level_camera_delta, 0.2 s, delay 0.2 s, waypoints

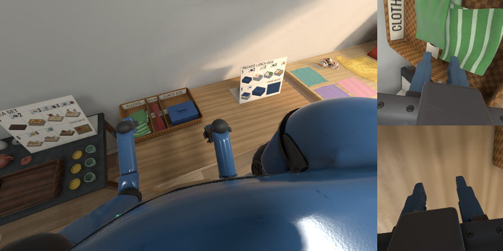R 121 714 352, -9 96 25, -34 -26 90, 47. L -369 709 447, -23 76 60, 27 64 -71, 27. Base. Camera 1597, 0 85 52, 100 0 0

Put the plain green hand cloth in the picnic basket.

R500500500501500500500 L502479481496500498500 B500500500
